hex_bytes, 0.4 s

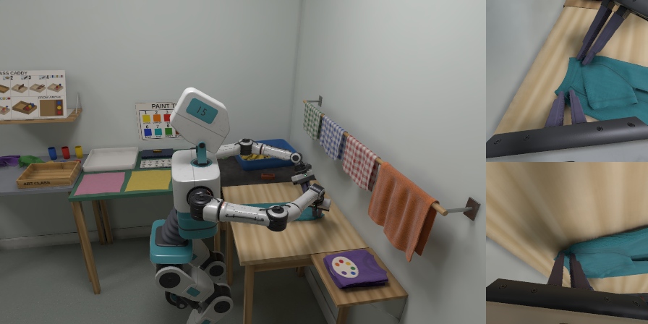R 414 1004 1452, 22 84 50, -92 0 40, 14. L 403 1003 1572, 33 84 -44, -80 0 -60, 14. Base. Camera 1024, 1 44 90, 100 -2 0

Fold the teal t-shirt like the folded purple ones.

80083A8067FF808806F0580683C8008038097FFF05800800800
